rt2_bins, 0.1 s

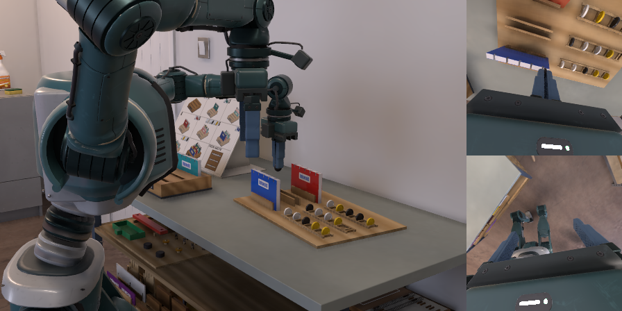R 290 -200 338, 0 0 -100, 0 -100 0, 110. L 427 430 140, 0 1 -100, 45 -89 -1, 3. Base. Camera 203 -1163 546, 6 97 -23, 100 -6 0

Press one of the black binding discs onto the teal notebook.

0 128 128 128 128 128 128 0 116 143 129 128 128 128 255 128 128 128
